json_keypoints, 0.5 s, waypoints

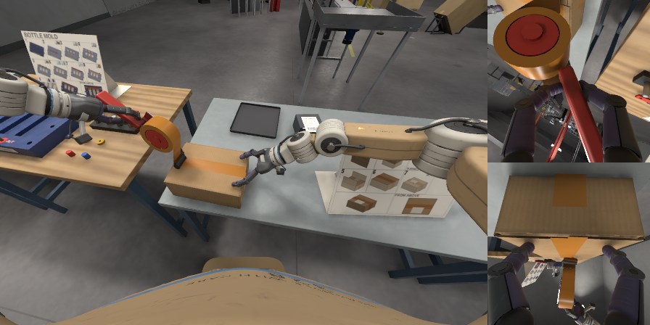R 431 16 118, 16 74 -66, -98 21 0, 104, tips 0 -60 146, 0 60 147. L 509 340 276, 57 -45 -69, 13 88 -46, 16, tips 0 19 147, 0 -14 144. Base. Head 0 52. Camera 95 1 591, 61 0 -79, 0 -100 0
{"right": {"points": [412.6, -72.6, 196.2, 491.7, 3.3, 117.4, 370.9, 29.0, 117.7], "thumb": [0.0, -60.4, 145.9], "index": [0.0, 59.7, 146.6]}, "left": {"points": [440.6, 393.3, 358.5, 511.7, 355.8, 267.6, 507.0, 323.8, 284.4], "thumb": [0.0, 18.8, 146.9], "index": [0.0, -14.2, 143.7]}, "base": [0.0, 0.0, 0.000], "head": [-0.001, 0.908]}

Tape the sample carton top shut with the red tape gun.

{"right": {"points": [411.7, -72.7, 188.1, 492.5, 1.0, 108.0, 369.1, 28.0, 107.9], "thumb": [0.0, -63.3, 145.3], "index": [0.0, 59.6, 147.3]}, "left": {"points": [445.5, 405.7, 356.1, 515.7, 363.0, 268.1, 513.0, 344.4, 277.4], "thumb": [0.0, -15.2, 126.9], "index": [0.0, 22.1, 123.9]}, "base": [-0.1, 0.1, 0.000], "head": [-0.004, 0.909]}
